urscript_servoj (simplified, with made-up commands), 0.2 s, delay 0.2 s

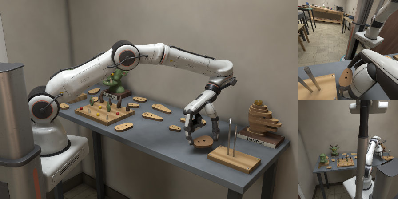R joints 58 56 53 -72 138 135, 270 -568 916, -31 -23 -92, -54 84 -3, 52, tips 22 16 177, 21 115 178, 9 63 92, -14 59 82, -31 58 74. Torso joints 489. Base. Camera -905 -748 1513, 89 30 -35, 32 -95 -1
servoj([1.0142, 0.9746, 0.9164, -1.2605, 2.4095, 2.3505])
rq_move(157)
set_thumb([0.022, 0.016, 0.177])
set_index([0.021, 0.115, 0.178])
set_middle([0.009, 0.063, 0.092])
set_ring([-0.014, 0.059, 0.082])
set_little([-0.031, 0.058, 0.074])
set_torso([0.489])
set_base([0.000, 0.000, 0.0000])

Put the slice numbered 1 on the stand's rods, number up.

servoj([1.1927, 0.9619, 0.8117, -0.9546, 2.5187, 2.1776])
rq_move(186)
set_thumb([0.023, 0.022, 0.177])
set_index([0.022, 0.110, 0.178])
set_middle([0.009, 0.063, 0.091])
set_ring([-0.014, 0.060, 0.081])
set_little([-0.030, 0.058, 0.074])
set_base([0.000, 0.000, 0.0001])
